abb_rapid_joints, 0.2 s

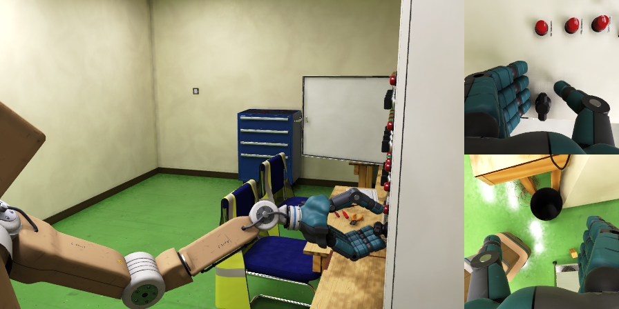R joints 43 27 79 -135 104 -109, 655 -255 987, 21 31 -92, 58 -81 -14, 156, tips 0 -96 181, 43 93 184, 14 93 184, -14 93 184, -43 93 184. L joints 51 17 68 -132 34 -26, 883 153 1201, 91 -42 -8, 7 -4 100, 48, tips 0 38 180, 43 -36 183, 14 -36 183, -14 -36 183, -43 -36 183. Torso joints 555. Camera 155 -636 1600, 40 89 -21, 91 -41 -2
T_ROB_R: MoveAbsJ [42.9,26.9,79.2,-134.8,104.2,-109.1], vmax, fine, tool0;
T_ROB_R: g_MoveTo 156.4;
T_ROB_R: Set_thumb [0.0,-95.8,180.6];
T_ROB_R: Set_index [42.7,92.9,183.7];
T_ROB_R: Set_middle [14.2,92.9,183.7];
T_ROB_R: Set_ring [-14.2,92.9,183.7];
T_ROB_R: Set_little [-42.7,92.9,183.7];
T_ROB_L: MoveAbsJ [50.6,17.4,67.6,-131.6,34.2,-26.2], vmax, fine, tool0;
T_ROB_L: g_MoveTo 47.6;
T_ROB_L: Set_thumb [0.0,37.8,180.1];
T_ROB_L: Set_index [42.7,-35.7,183.4];
T_ROB_L: Set_middle [14.2,-35.6,183.4];
T_ROB_L: Set_ring [-14.2,-35.6,183.4];
T_ROB_L: Set_little [-42.7,-35.7,183.4];
Set_torso [554.7];

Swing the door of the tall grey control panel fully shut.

T_ROB_L: MoveAbsJ [50.5,17.8,67.2,-128.0,34.4,-28.9], vmax, fine, tool0;
T_ROB_L: g_MoveTo 48.6;
T_ROB_L: Set_thumb [0.0,38.5,180.2];
T_ROB_L: Set_index [42.7,-35.0,183.1];
T_ROB_L: Set_middle [14.2,-35.0,183.1];
T_ROB_L: Set_ring [-14.2,-35.0,183.1];
T_ROB_L: Set_little [-42.7,-36.2,183.3];
